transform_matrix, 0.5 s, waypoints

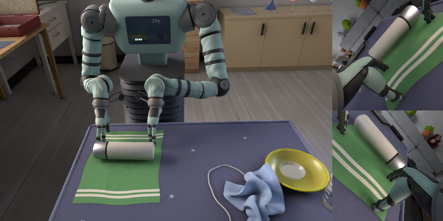R 445 -163 682, 2 0 -100, 100 0 2, 73, tips 12 -3 105, 18 82 105, 3 82 105. L 441 26 682, 2 0 -100, -100 0 -2, 72, tips 12 4 104, 17 -80 107, 4 -82 105. Base. Camera 1252 126 1317, -84 -5 -54, -4 100 -3
right matrix: -0.003 1.000 0.016 0.445 1.000 0.003 0.004 -0.163 0.004 0.016 -1.000 0.682; gripper: 0.073; thumb: 0.012 -0.003 0.105; index: 0.018 0.082 0.105; middle: 0.003 0.082 0.105
left matrix: 0.002 -1.000 0.021 0.441 -1.000 -0.002 0.002 0.026 -0.002 -0.021 -1.000 0.682; gripper: 0.072; thumb: 0.012 0.004 0.104; index: 0.017 -0.080 0.107; middle: 0.004 -0.082 0.105
base: 0.000 0.000 0.000

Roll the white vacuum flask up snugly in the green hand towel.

right matrix: -0.003 1.000 0.026 0.445 1.000 0.003 0.004 -0.164 0.004 0.026 -1.000 0.679; gripper: 0.072; thumb: 0.013 -0.003 0.104; index: 0.018 0.081 0.105; middle: 0.003 0.081 0.105
left matrix: 0.001 -1.000 0.018 0.441 -1.000 -0.001 0.004 0.026 -0.004 -0.018 -1.000 0.679; gripper: 0.073; thumb: 0.013 0.003 0.105; index: 0.018 -0.082 0.105
